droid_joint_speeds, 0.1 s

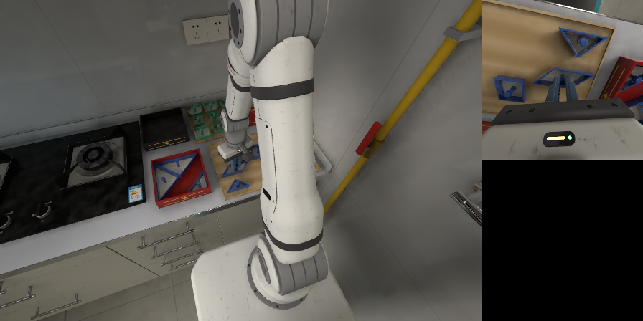R joints 1 23 133 1 24 -17, 438 -6 43, 0 1 -100, -26 97 0, 11. Torso joints 485. Base. Camera -6 126 688, 57 -19 -80, -32 -95 0

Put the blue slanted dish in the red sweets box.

[-0.03, -0.13, 0.00, -0.09, 0.14, 0.11, 0.94, 0.001, 0.000, 0.000, 0.00]
